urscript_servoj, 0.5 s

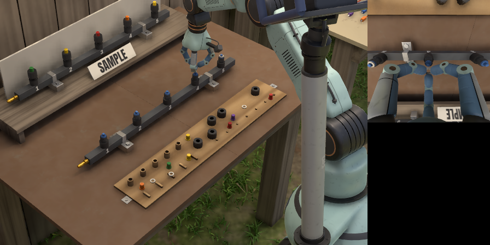R joints 14 37 74 3 60 -75, 566 -140 915, 0 1 -100, 50 87 0, 10, tips 0 -14 132, 11 6 132, -11 6 132. Torso joints 236. Base. Camera -495 1148 2109, 49 -57 -65, -75 -66 2
servoj([0.2392, 0.6535, 1.2832, 0.0512, 1.0444, -1.3125])
rq_move(237)
set_thumb([0.000, -0.014, 0.132])
set_index([0.011, 0.006, 0.132])
set_middle([-0.011, 0.006, 0.132])
set_torso([0.236])
set_base([0.000, 0.000, 0.0000])

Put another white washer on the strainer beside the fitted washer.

servoj([0.2360, 0.6830, 1.2989, 0.0519, 0.9989, -1.3116])
rq_move(255)
set_thumb([0.000, -0.009, 0.128])
set_index([0.005, 0.001, 0.127])
set_middle([-0.004, 0.001, 0.127])
